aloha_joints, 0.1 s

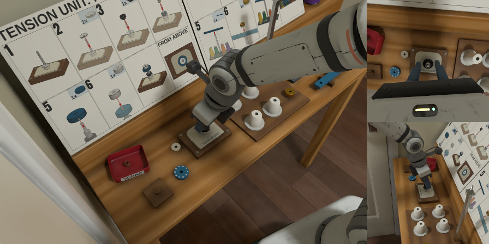R joints -24 5 129 0 29 0, 455 175 69, 27 12 -96, 41 -91 0, 37. Torso joints 323. Camera 53 379 676, 56 -21 -80, -41 -91 -6
[-0.416, 0.084, 2.244, 0.001, 0.513, -0.003, 0.34, 0.323]

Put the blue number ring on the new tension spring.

[-0.415, 0.085, 2.244, 0.001, 0.512, -0.003, 0.44, 0.323]
